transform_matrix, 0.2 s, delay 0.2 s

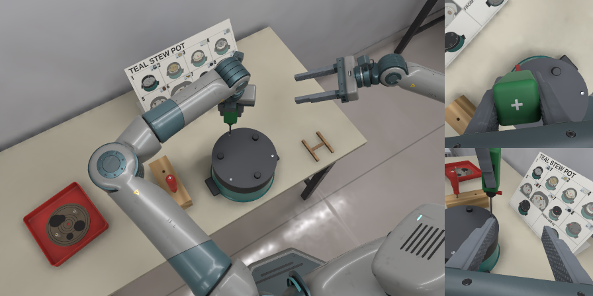R 620 -135 319, 38 81 -44, 90 -43 0, 72. L 636 83 288, 18 -9 -98, -43 -90 0, 42. Base. Camera 121 308 1227, 40 -15 -91, -36 -93 0
right matrix: 0.186 0.904 0.385 0.620 0.396 -0.427 0.813 -0.135 0.899 0.001 -0.437 0.319; gripper: 0.072
left matrix: 0.886 -0.427 0.183 0.636 -0.418 -0.904 -0.086 0.083 0.203 0.000 -0.979 0.288; gripper: 0.042
base: 0.000 0.000 0.000

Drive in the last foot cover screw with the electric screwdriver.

right matrix: 0.186 0.904 0.385 0.620 0.397 -0.427 0.812 -0.135 0.899 0.002 -0.438 0.319
left matrix: 0.886 -0.427 0.184 0.636 -0.418 -0.904 -0.087 0.083 0.203 0.000 -0.979 0.278; gripper: 0.032
